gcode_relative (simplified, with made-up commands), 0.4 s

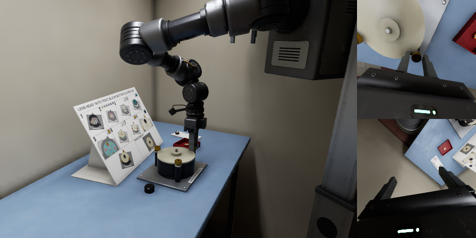R 456 -22 488, 0 0 -100, 0 100 0, 110. L 317 309 94, 0 0 -100, 67 -74 0, 33. Base. Camera -455 808 479, 84 -47 -29, -48 -88 2

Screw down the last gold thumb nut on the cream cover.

T2 G91 G1 X0.4 Y-0.9 Z-0.5 A0.4 B-0.2 C50.2 S32.6
